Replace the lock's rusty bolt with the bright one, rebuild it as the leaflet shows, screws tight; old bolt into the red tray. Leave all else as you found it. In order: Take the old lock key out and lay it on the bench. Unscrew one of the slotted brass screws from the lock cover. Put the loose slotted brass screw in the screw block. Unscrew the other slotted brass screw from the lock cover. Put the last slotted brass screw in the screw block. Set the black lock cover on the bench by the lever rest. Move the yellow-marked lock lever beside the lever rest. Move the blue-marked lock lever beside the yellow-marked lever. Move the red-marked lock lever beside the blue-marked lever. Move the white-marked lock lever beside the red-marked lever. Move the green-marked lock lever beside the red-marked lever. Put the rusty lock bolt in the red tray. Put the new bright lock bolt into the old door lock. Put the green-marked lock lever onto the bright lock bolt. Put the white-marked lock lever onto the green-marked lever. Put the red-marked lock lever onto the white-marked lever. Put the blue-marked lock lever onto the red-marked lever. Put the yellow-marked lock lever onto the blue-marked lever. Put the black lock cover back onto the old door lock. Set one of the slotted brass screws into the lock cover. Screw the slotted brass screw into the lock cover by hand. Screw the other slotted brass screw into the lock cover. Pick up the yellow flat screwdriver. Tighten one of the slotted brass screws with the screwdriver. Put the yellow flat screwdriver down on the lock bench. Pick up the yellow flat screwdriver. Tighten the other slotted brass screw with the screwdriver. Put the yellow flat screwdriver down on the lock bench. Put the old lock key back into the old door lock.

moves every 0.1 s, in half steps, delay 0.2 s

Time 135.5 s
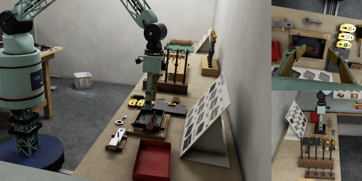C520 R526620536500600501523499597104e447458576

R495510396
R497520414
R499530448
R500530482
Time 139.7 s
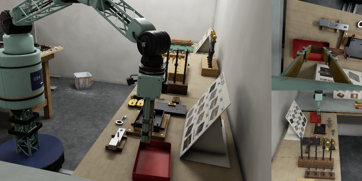C520 R517618458499600501518499598051e438493535

R491542435498498498500
R496550460
R500544482
R502524496
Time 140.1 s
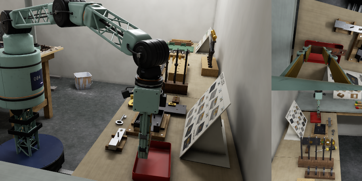C520 R515624441500600501515499599051e435517525

R502510500
hold
hold
hold
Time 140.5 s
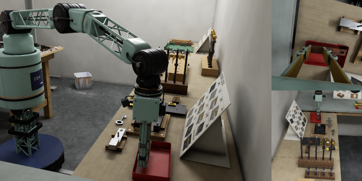C520 R515630439500600500515500599051e435523524

hold
R500506502
R502516502
R502530502
R502534500
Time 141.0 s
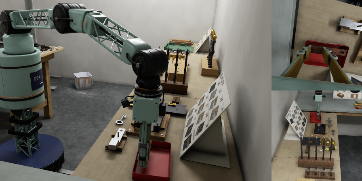C520 R515631440500600500515500599051e435523524

R500528500
R500518500
R500506500
R500504500
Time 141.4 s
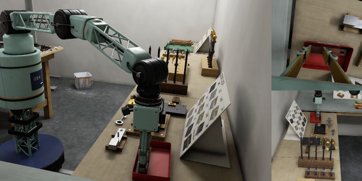C520 R515638440500600500515500599051e436529523

R500502500
hold
hold
R500498500
